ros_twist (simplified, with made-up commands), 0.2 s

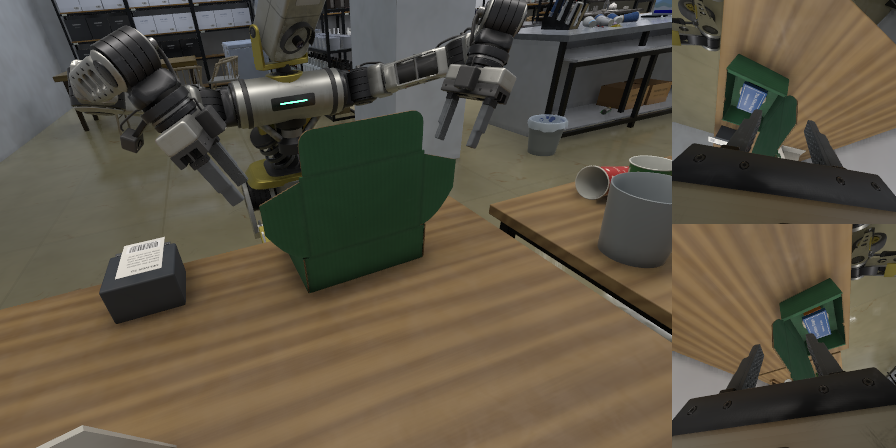R 547 -206 227, 10 44 -89, -97 22 0, 60. L 534 201 228, 12 -44 -89, 96 28 -1, 60. Base. Camera 1077 -221 448, -82 26 -51, 35 94 -8

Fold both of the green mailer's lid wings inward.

right_twist: {linear: {x: 0.011, y: 0.006, z: 0.010}, angular: {x: 0.05, y: -0.04, z: -0.01}}
right_gripper: {position: 0.060}
left_twist: {linear: {x: 0.009, y: -0.007, z: 0.008}, angular: {x: -0.06, y: -0.03, z: 0.04}}
left_gripper: {position: 0.060}
cmd_vel: {linear: {x: 0.000, y: 0.000}, angular: {z: 0.00}}
